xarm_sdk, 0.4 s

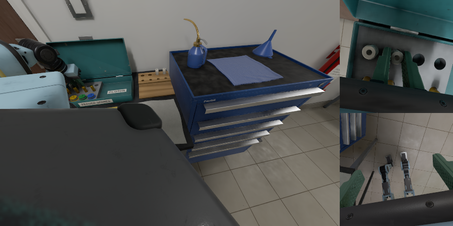R 499 -117 346, 1 0 -100, 0 -100 0, 110. L 82 760 42, 17 36 -92, 91 -42 0, 19. Base. Head 54 49. Camera 177 64 394, 38 54 -75, 81 -58 0
right.set_servo_cartesian([499.3, -117.4, 345.6, -179.8, -0.7, 0.0])
right.set_gripper_position(850)
left.set_servo_cartesian([81.6, 759.7, 41.7, 179.9, -23.1, 65.3])
left.set_gripper_position(145)
base.move(0.0, 0.0, 0.0)
head.move(54.5, 48.8)

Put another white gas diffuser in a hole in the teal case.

right.set_servo_cartesian([499.1, -117.8, 345.5, -179.8, -0.7, 0.0])
left.set_gripper_position(261)
base.move(0.1, -0.2, 0.0)
